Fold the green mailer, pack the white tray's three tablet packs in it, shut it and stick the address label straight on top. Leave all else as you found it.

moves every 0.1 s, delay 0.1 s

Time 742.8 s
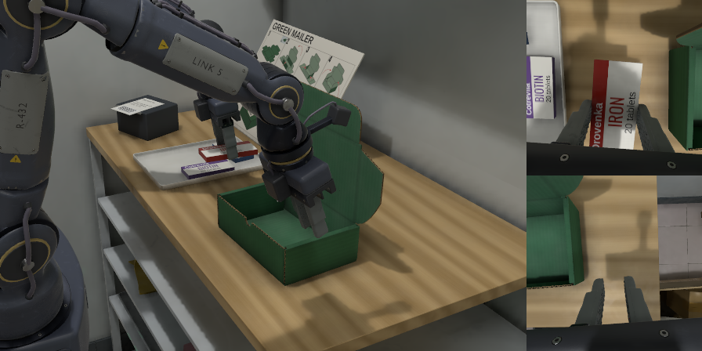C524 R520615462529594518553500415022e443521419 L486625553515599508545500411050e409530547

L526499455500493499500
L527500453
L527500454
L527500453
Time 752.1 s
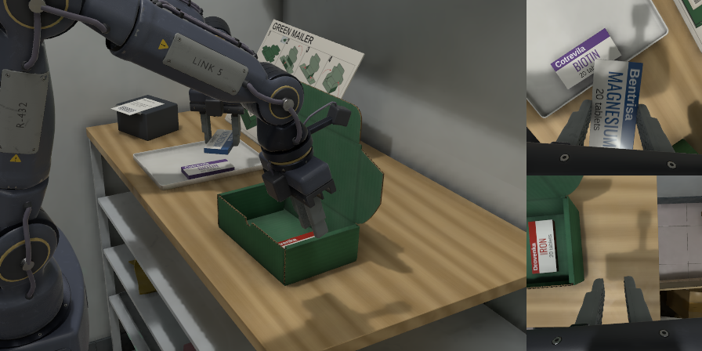C524 R520615462529594518553500415022e443521419 L479625567505598517597499474050e409528543

L507500459499518500500e501499495
L511500460499518500500e506501492
L516500461500518500500
L519500463500518500500
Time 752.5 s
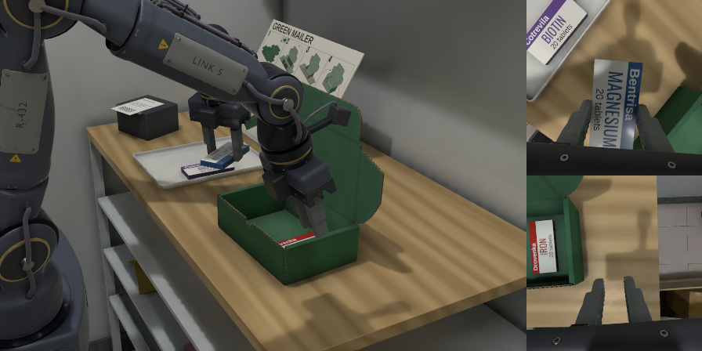C524 R520615462529594518553500415022e443521419 L483626549510598515586499448050e411528539

L522499465500518500500
L525499466500518500500
L526499467500518500500
L526499467499518499500
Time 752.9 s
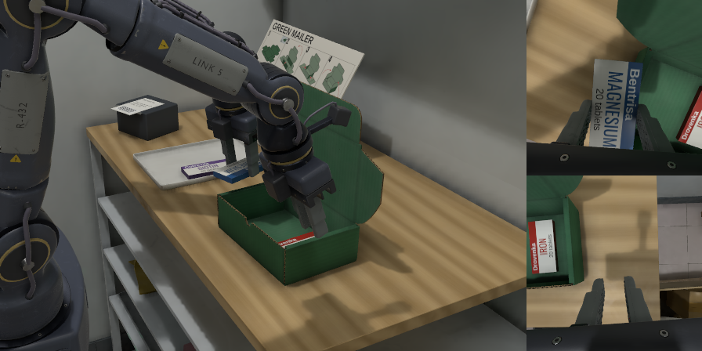C524 R520615462529594518553500415022e443521419 L494625534513598512568500427050e418532535

L527500465499514499500
L526500465500510500500
L516499478
L505499493500502499500
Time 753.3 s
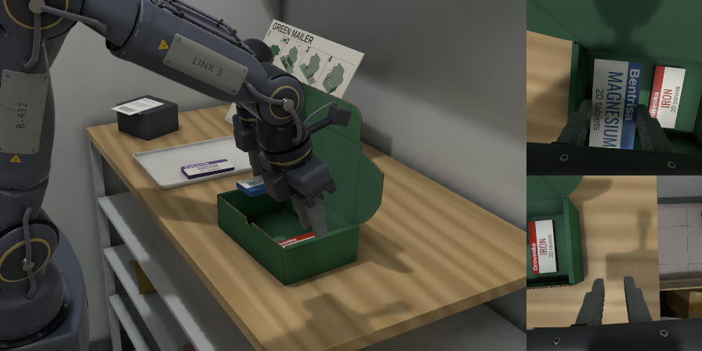C524 R520615462529594518553500415022e443521419 L506626519514599509553500415050e426538530

hold
hold
hold
hold
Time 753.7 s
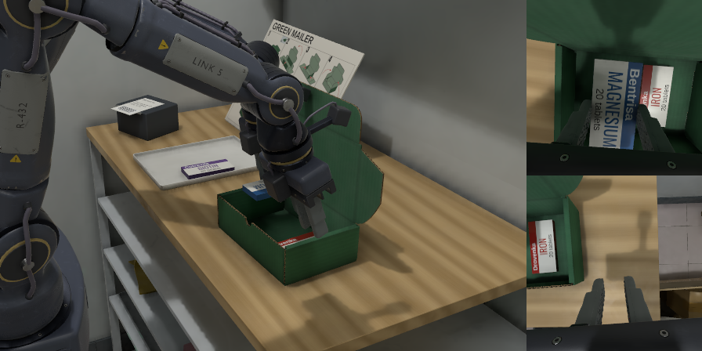C524 R520615462529594518553500415022e443521419 L506626519515598509552499415050e426538530

L499522501
L499543502
L499545502500499500500
L498534500
